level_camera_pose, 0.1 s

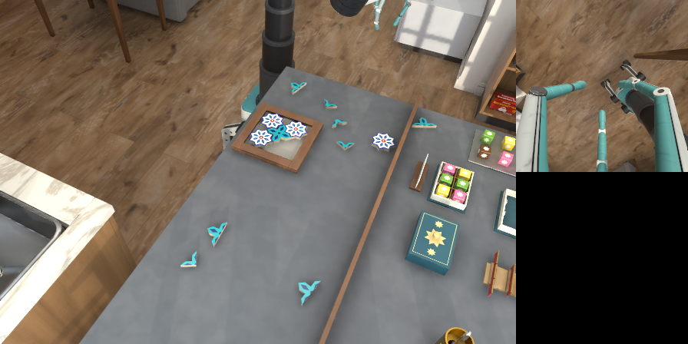R 474 885 1452, -1 100 0, -99 -1 16, 73, tips 0 -42 199, 37 21 200, -37 22 200. Base. Camera 967, 0 78 63, 100 0 0
R618721613499600500401499516073t500500500i500500500m500500500 B500500500

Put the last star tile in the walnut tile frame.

Ri501500500 B532493501
